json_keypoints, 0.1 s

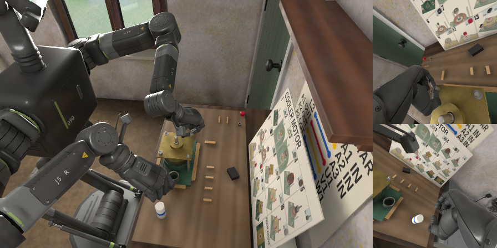R 394 -214 164, -1 0 -100, 100 -9 0, 9, tips 17 30 106, 18 65 108, 6 43 74, -10 40 66, -21 39 59. L 453 57 103, -7 10 -99, -81 -59 0, 2, tips 18 -34 106, 19 -57 108, 7 -43 71, -10 -40 64, -21 -40 58. Base. Camera 546 -530 744, -13 70 -70, 99 15 -3
{"right": {"points": [395.0, -214.3, 284.0, 380.0, -213.2, 164.0, 408.8, -215.7, 163.9], "thumb": [16.9, 30.0, 106.1], "index": [17.8, 64.6, 108.1], "middle": [6.2, 43.3, 74.0], "ring": [-9.7, 40.4, 65.5], "little": [-21.5, 39.0, 59.1]}, "left": {"points": [462.2, 44.3, 222.2, 444.8, 50.3, 103.1, 462.2, 62.9, 103.1], "thumb": [17.8, -33.7, 105.9], "index": [18.6, -57.3, 108.0], "middle": [6.5, -43.3, 71.5], "ring": [-9.8, -40.2, 63.6], "little": [-20.8, -39.6, 57.7]}, "base": [0.0, 0.0, 0.000]}

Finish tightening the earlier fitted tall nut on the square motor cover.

{"right": {"points": [395.0, -214.5, 283.9, 379.9, -213.3, 164.0, 408.9, -215.8, 163.9], "thumb": [17.0, 29.9, 106.2], "index": [18.4, 65.2, 108.1], "middle": [6.2, 43.3, 73.6], "ring": [-9.7, 40.4, 65.4], "little": [-21.0, 39.0, 58.8]}, "left": {"points": [462.1, 43.8, 221.9, 445.2, 50.3, 102.9, 461.4, 62.0, 102.9], "thumb": [20.7, -59.4, 88.8], "index": [24.4, -33.1, 88.8], "middle": [6.5, -43.3, 69.1], "ring": [-9.8, -40.2, 61.4], "little": [-21.0, -39.6, 55.3]}, "base": [-0.1, -0.1, 0.000]}
